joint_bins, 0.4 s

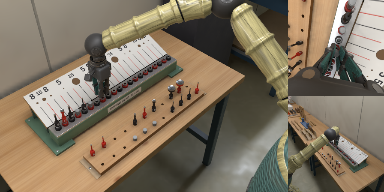R joints 125 20 42 81 -49 -67 -38, 867 -117 134, 0 1 -100, 97 -25 0, 13. Torso joints 520. Base. Camera 219 600 1043, 37 -61 -70, -85 -53 0

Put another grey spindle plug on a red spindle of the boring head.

128 128 128 128 128 129 128 1 128 128 128 128
